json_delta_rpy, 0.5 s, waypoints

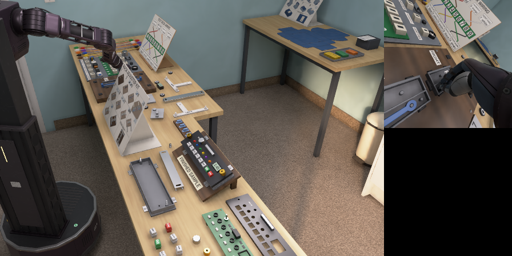R 573 -337 831, 5 -3 -100, 87 -50 6, 1, tips 13 33 104, 21 45 106, 5 48 105, -8 33 49, -17 32 45. Base. Camera -1236 -974 1707, 83 11 -55, 13 -99 0

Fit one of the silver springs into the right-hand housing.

{"arm": {"position": {"x": 0.0, "y": 0.5, "z": -9.5}, "grip": 0.00, "thumb": {"thumb_x": 0.6, "thumb_y": 8.7, "thumb_z": -3.3}, "index": {"index_x": -1.2, "index_y": -3.8, "index_z": -1.3}, "middle": {"middle_x": 0.0, "middle_y": -4.6, "middle_z": -2.1}, "ring": {"ring_x": -0.2, "ring_y": 0.2, "ring_z": 0.0}, "little": {"little_x": 0.5, "little_y": -0.1, "little_z": 0.3}}, "base": {"forward": -0.1, "left": 0.0, "turn_left": 0.0}}
